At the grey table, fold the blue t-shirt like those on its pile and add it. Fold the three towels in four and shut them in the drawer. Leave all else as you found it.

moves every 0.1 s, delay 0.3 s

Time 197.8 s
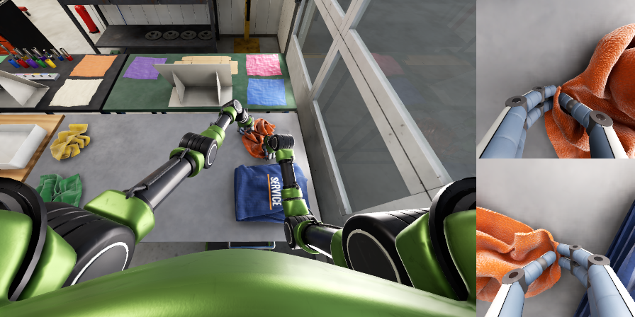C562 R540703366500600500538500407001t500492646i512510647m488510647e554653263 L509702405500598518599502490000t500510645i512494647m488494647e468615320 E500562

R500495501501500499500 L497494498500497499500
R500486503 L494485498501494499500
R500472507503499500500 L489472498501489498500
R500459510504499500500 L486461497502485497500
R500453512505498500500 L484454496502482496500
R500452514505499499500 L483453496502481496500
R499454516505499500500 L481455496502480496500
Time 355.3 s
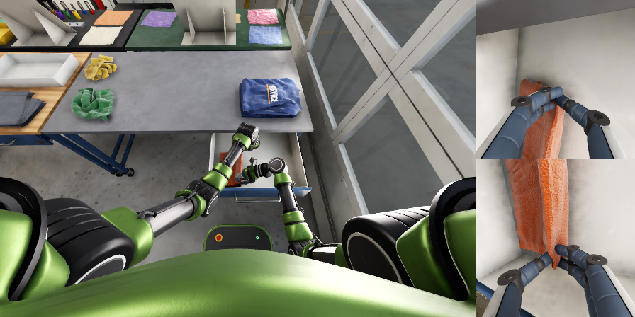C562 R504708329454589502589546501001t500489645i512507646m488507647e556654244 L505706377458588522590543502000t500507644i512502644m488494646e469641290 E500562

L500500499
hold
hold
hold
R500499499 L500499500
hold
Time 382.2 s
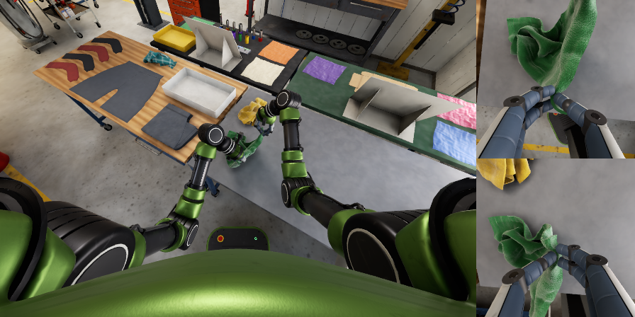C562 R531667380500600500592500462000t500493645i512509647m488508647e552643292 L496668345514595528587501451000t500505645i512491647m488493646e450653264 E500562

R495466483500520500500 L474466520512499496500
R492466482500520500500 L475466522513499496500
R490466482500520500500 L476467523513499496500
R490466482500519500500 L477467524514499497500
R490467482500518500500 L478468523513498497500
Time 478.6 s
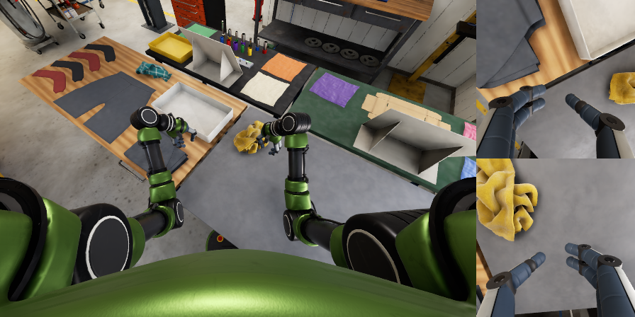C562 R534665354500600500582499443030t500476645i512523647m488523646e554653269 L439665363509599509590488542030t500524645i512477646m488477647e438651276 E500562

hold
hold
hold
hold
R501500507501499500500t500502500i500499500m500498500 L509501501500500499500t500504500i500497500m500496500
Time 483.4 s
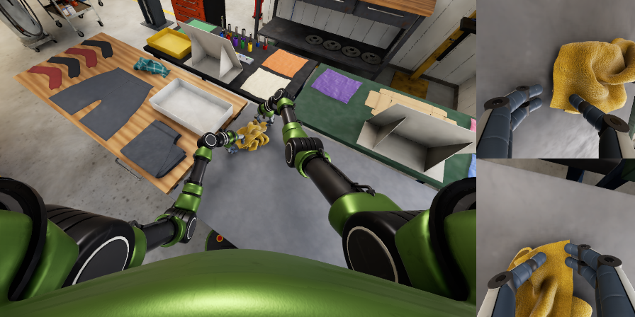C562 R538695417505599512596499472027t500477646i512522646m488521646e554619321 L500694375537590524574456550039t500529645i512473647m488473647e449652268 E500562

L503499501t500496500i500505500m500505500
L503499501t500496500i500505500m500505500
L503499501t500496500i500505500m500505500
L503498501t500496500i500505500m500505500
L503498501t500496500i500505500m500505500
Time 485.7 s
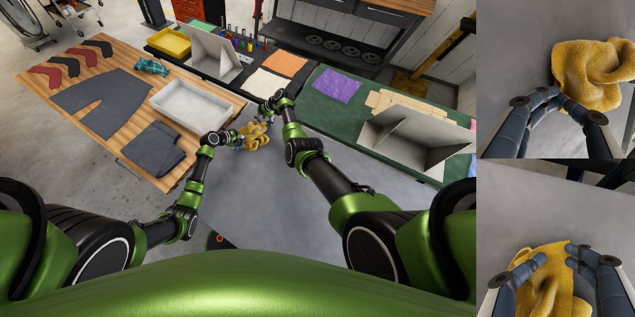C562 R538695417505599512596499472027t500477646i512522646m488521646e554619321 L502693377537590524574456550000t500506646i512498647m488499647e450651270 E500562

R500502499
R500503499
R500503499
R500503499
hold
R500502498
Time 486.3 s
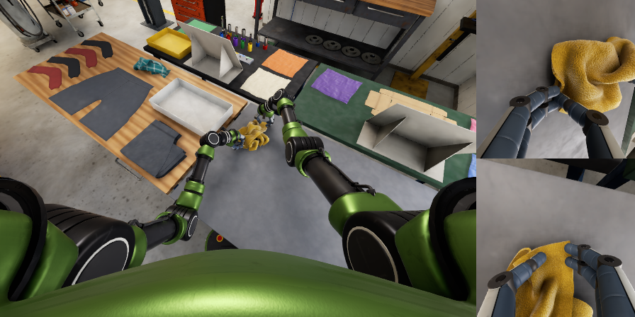C562 R538696417505599512596499472027t500477646i512522646m488521646e554618322 L502693377537590524574456550000t500506646i512498647m488499647e450651270 E500562

Rm500501501
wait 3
Rt500505500i500496501m500496501
R499502499
R498502499i500496500m500496500
R497502499t500505500i500494500m500495500
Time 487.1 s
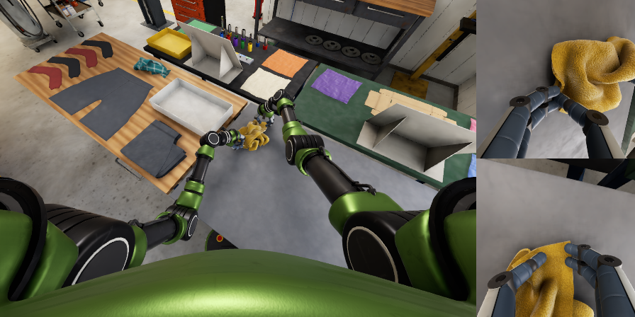C562 R538696418505599512596499472027t500478645i512522646m488521646e554618323 L502693377537590524574456550000t500506646i512498647m488499647e450651270 E500562

R496503498t500505500i500494500m500495500
R495502498
R495502498t500504500i500494499m500496500
R496502499t500504500i500494499m500496500
R496502499t500504501i500494500
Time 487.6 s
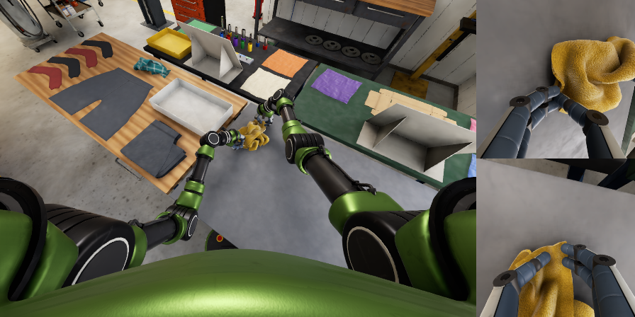C562 R537696419505599512596499472012t500485645i512515647m488515646e553616323 L502693377537590524574456550000t500506646i512498647m488499647e450651270 E500562

R495502499t500504500m500497501
Rt500504500i500495500m500497501
R497503498t500505500i500494500m500497501
Ri500493499m500496500
R498503497t500501500i500492499m500501500
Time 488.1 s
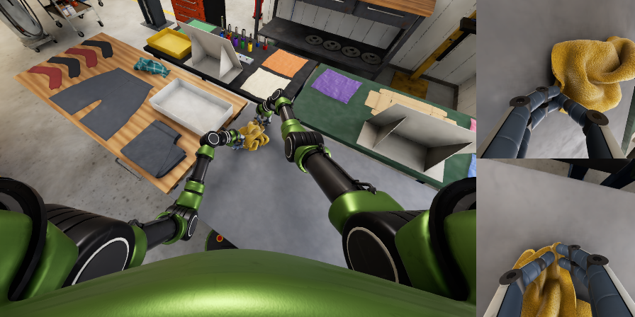C562 R536696419505599512596499472001t500491645i512509647m488510646e553615325 L502693377537590525574456550000t500506646i512498647m488499647e450651270 E500562

Rt500507496i500492496m500495498
Rt500517491i500484492m500487494
Rt500525485i500478488m500480491
Rt500526485i500477488m500480491
hold
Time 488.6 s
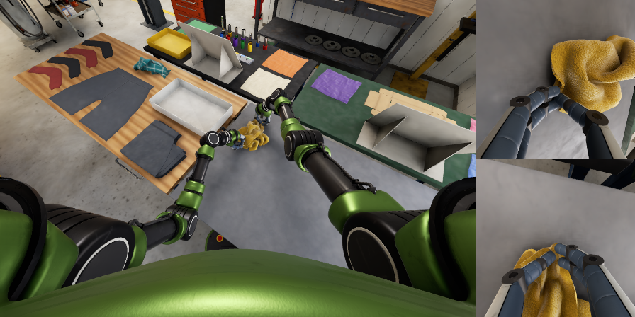C562 R535696419505599513596499472000t500492646i512507648m488509646e552615325 L502693377537590524574456550000t500506646i512498647m488499647e450651270 E500562

hold
R500498496 L500496499499500501500
R501494495 L500492499499500502500
R502487495500501501500 L501486499498500503500
R502480495 L501482498498500505500
R503475494500502501500 L502480497497500505500
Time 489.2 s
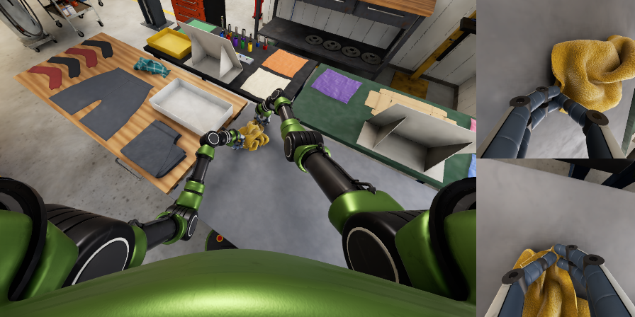C562 R535696419505599512596499472000t500493645i512506647m488507646e552616323 L502692377536590524575457551000t500506646i512498647m488499647e450651270 E500562

R503474494 L502479497497500505500
R503475495 L502479497496500505500
R503476496499501501500 L501479498497500505500
R502479496 L501481498497500505500
R502483497500501500500 L500486498
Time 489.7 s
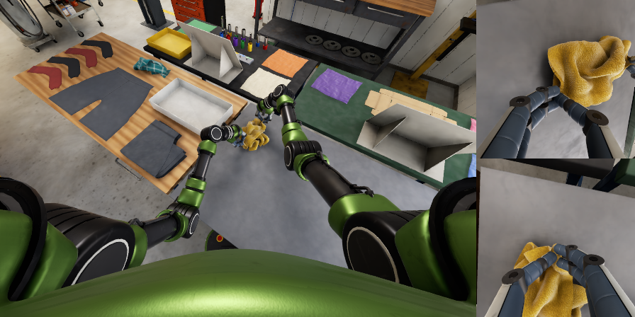C562 R536687417504599512595500470000t500493645i512506647m488507646e553622319 L503685376530593520577464552000t500506645i512498647m488499647e451651272 E500562

R501489497500501500500 L501491498
L500496498499500501500
L500498499
hold
hold
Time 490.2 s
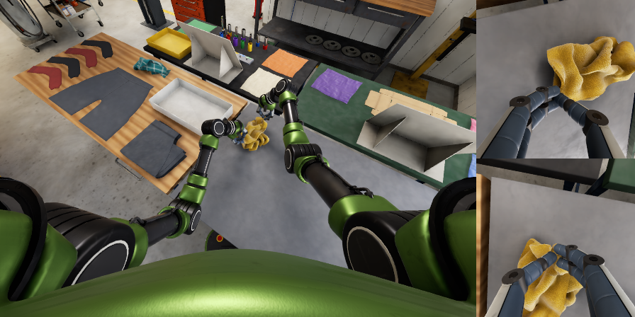C562 R537681416503599512595501469000t500493645i512506647m488507646e554623317 L503679376525595517579469553000t500506645i512498647m488499647e452650275 E500562

hold
R499495496500501500500 L496495498501501501500
R497490492500503501500 L492490496501501502500
R495483486499504502500 L485482494502502503500
R494478482499506503500 L481477492502502505500
R493475480499506504500 L478474491502503506500
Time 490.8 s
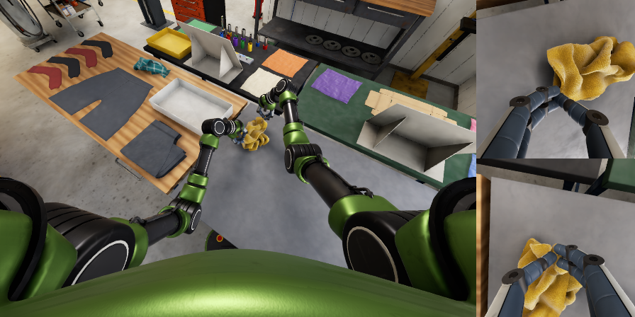C562 R537680416503599511595501468000t500493645i512506647m488507646e554624316 L503679375525595517579470553000t500506645i512498647m488499647e452650275 E500562

R493474480499507504500 L477473491502503506500
R493474480499507504500 L476472492502503505500
R493474479498507503500 L476472492502503505500
R493475477498508503500 L476472492502504504500
R494475475498509502500 L478473491502505503500
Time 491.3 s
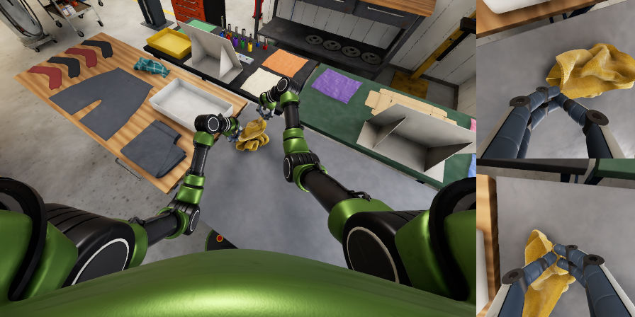C562 R534671409499599510592505460000t500493645i512506647m488507646e553631310 L494669373519596519583474549000t500506645i512498647m488499647e451650274 E500562

R495476472498511501500 L479473492502506501500
R497477471497512500500 L480474492502507499500
R497478470497512499500 L480474493501507498500
R498479469497513499500 L481475493501508497500
R497479469497513499500 L481475494501508497500
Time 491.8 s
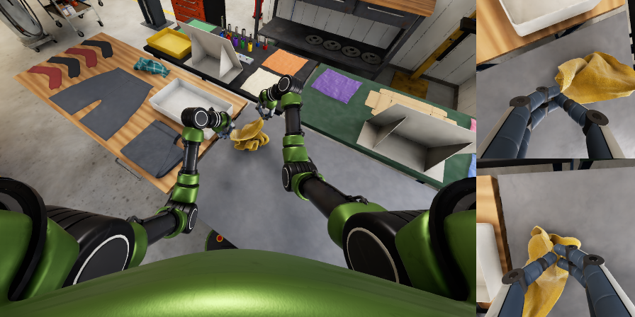C562 R532661399497600508586506449000t500493645i512506647m488507646e552636303 L485658370516596521587476543000t500506645i512498647m488499647e449650275 E500562

R498480468497513499500 L482476494502508497500
R498480468497513500500 L484476494502508497500
R498481468498513500500 L486477494502508497500
R497481467498512500500 L487478495502508497500
R497482467498512500500 L488478496502508497500
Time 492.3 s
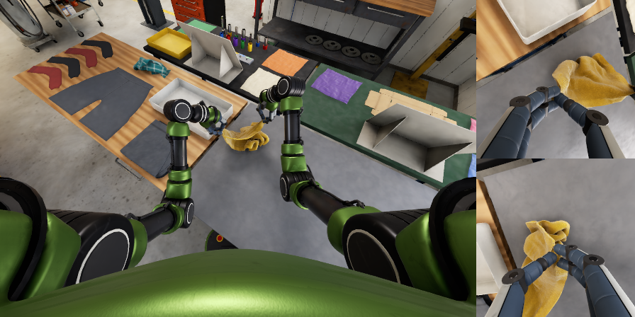C562 R531652386500600504574503433000t500493645i512506647m488508646e551641296 L477647367523595521590471532000t500506645i512498647m488499647e446649279 E500562

R498482467498512500500 L489478496502508497500
R498483468498512500500 L489479497502508497500
R498485473498510500500 L491482497502507497500
R498488478498508500500 L493486498502506498500
R499492486 L496491498
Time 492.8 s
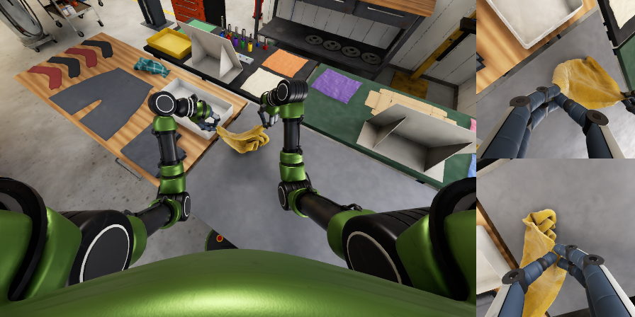C562 R530644372500600502561502421000t500494645i512506647m488508646e550644291 L472638366530593521592466520000t500506645i512498647m488499647e443647284 E500562

hold
R500499497499501500500
hold
hold
hold
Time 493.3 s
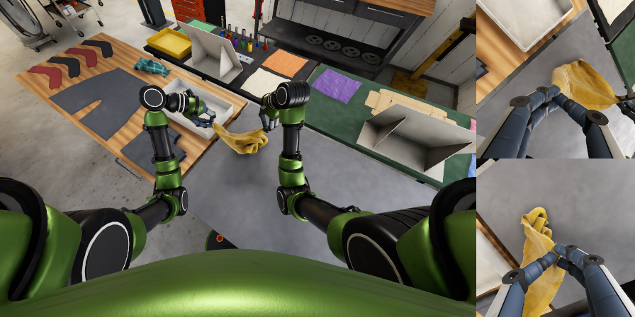C562 R530641366500600500554500416000t500494645i512506647m488508646e549644289 L470634365533592521592464514000t500506645i512498647m488499647e441646286 E500562

hold
R501497499 L500498499
R501494499e500494501 L500494499e500494500
R500488499e500488500 L500488499e500488500
R500481499e500481500 L500481499e500481500
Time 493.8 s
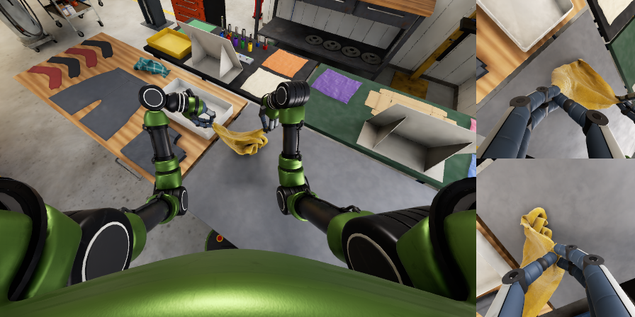C562 R530641366500600500553500416000t500494645i512506647m488508646e549644289 L470634365533592521592464514000t500506645i512498647m488499647e441646286 E500562

R500476499e500477500 L500476498e500476501
R500470499e500473502 L500470498e500473503
R500466499e499471504 L500467498e500471504
R500468499e500471503 L501468499e500471503
R500469499e500472502 L501469499e500471503
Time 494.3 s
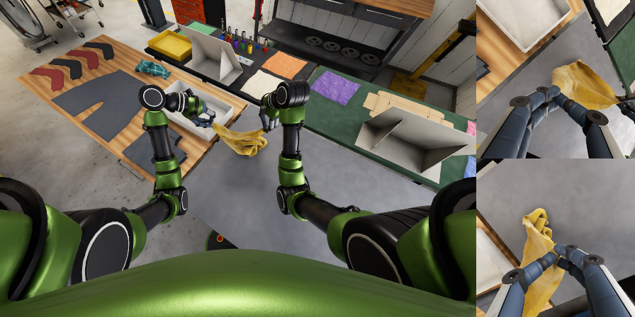C562 R530640366500600500554500416000t500494645i512506647m488508646e549643289 L469633365533592521592464514000t500506645i512498647m488499647e441644286 E500562

R501472499e500473501 L501471499e500472502
R501473499e500473500 L500473499e500473501
R501473498e500473500 L500473499e500473500
R500472498e500473500 L500473499e500473501
R500473498e500473500 L500473499e500473501
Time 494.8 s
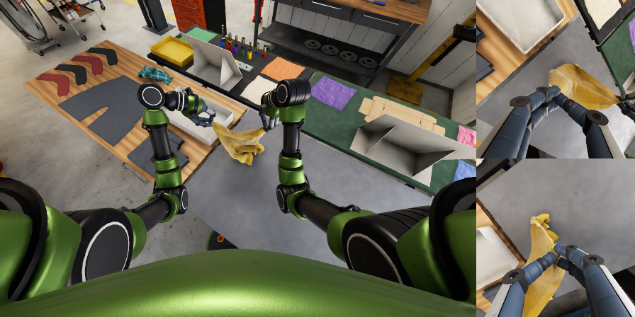C562 R530639366500600500553500416000t500494645i512506647m488508646e549643290 L470632365533592521592464514000t500506645i512498647m488499647e441644287 E500562

R500473499e500473500 L500473499e500473501
R500473499e500473500 L500472499e500473501
R500472499e500473500 L500472499e500473501
R500473499e500473500 L500472498e500473501
R500472499e500473501 L500472498e500473501
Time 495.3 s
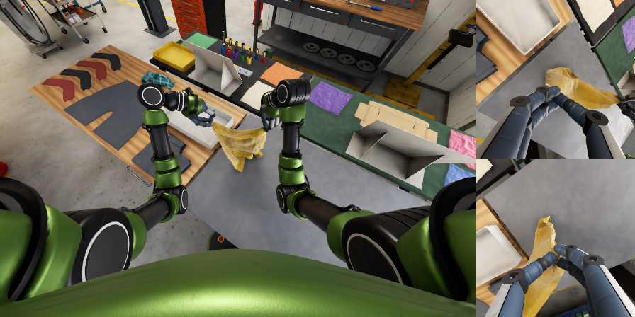C562 R530639365500600500554500416000t500494645i512506647m488508646e549643290 L469632365533592521592464514000t500506645i512498647m488499647e441644287 E500562

R501473499e500473500 L501473498e500473500
R501472499e500473500 L501473499e500473501
R501473499e500473500 L501473499e500473501
R500473498e500473500 L500473499e500473501
R500475498e500474499 L500475499e500473500
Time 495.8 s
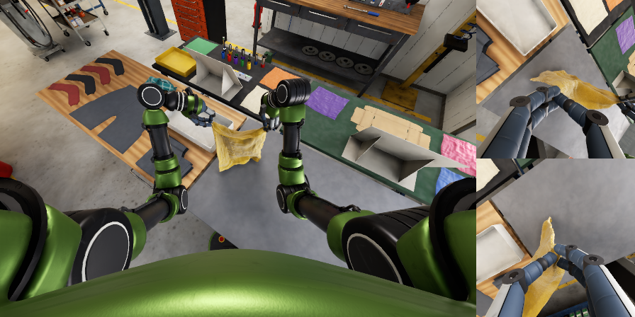C562 R530639366500600500554500416000t500494645i512506647m488508646e549643290 L469632365533592521592464514000t500506645i512498647m488499647e441644287 E500562

R500479498e501475496 L500479499e500475497
R500485499e501482497 L500485498e500481497
hold
hold
hold
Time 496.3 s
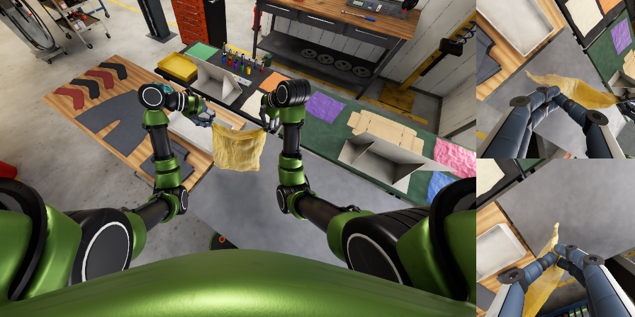C562 R530640365500600499554499416000t500494645i512506647m488508646e549644289 L470633365533592521592464514000t500506645i512498647m488499647e441645286 E500562

hold
hold
hold
hold
hold
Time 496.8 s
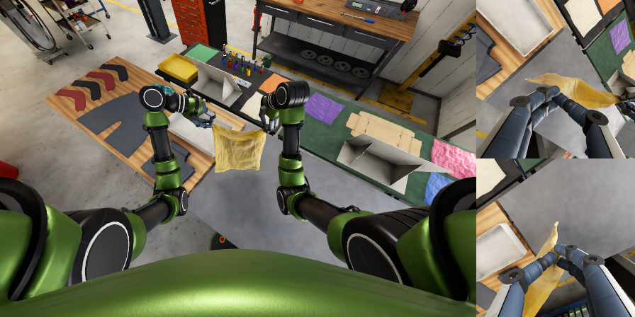C562 R530641366500600500554500416000t500494645i512506647m488508646e549644289 L469634365533592521592464514000t500506645i512498647m488499647e441646286 E500562

hold
hold
hold
hold
hold
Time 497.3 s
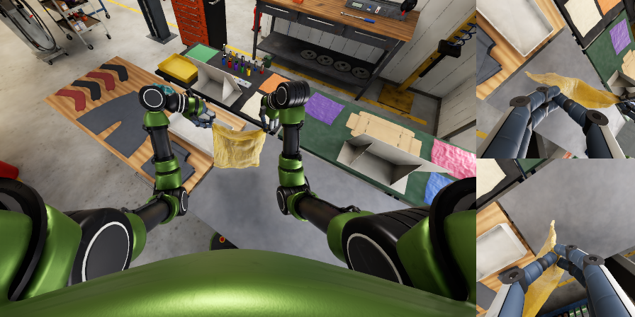C562 R530641366500600500554500416000t500494645i512506647m488508646e549644289 L469634365533592521592464514000t500506645i512498647m488499647e441646286 E500562

hold
hold
hold
hold
B494498493
